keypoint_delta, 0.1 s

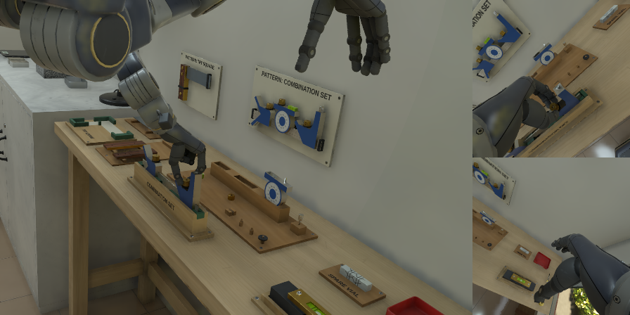R 150 92 680, 0 100 0, 83 0 56, 96, tips 15 -12 123, 21 106 124, 4 106 125, -13 107 122, -28 104 102. L -64 434 997, 0 100 0, -91 0 -42, 10, tips 15 -34 124, 24 -60 126, 6 -59 125, -10 -40 59, -22 -40 53. Base. Camera 534, 4 34 94, 99 -12 0

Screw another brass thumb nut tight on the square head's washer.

R500500500500501500500501500 L500499501507501513492501487t501492498i499506498m500502499r500499498l500499499 B500500500
